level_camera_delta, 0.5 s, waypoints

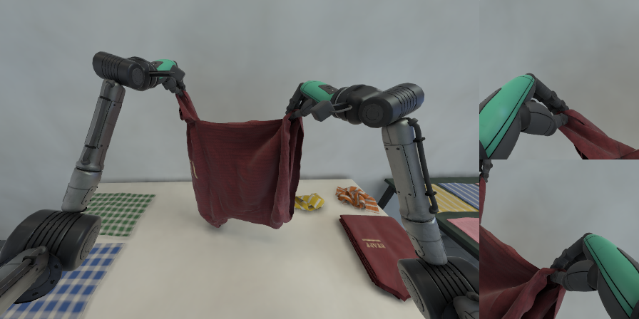R 148 124 450, -23 71 66, -25 -70 67, 0, tips 15 42 125, 22 55 127, 2 50 126, -13 47 122, -27 49 109. L -193 80 562, 8 71 70, -8 70 -70, 0, tips 14 -40 124, 23 -52 126, 5 -52 126, -12 -46 122, -27 -48 109. Base. Head 0 31. Camera 1536, 0 52 85, 100 0 0

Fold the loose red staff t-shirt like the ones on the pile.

R552424558527517507501t504537480i497477490m502488494r500501500l500500500 L500394476526504496500t505464481i496522490m500512493r500500500l500500500
